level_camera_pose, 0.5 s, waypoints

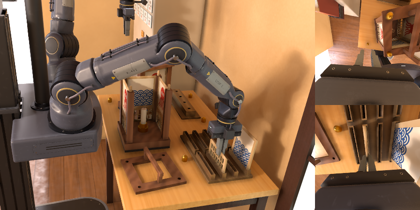R 275 662 989, 0 100 0, 97 1 26, 5. L -126 392 1572, 0 100 0, 33 0 -95, 20. Base. Camera 756, 3 44 90, 100 -6 0
R569666497500600500597501526005 L469598643500600500533500405020 B500500500

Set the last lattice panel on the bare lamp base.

R545628510500600500567500574000 L468598643
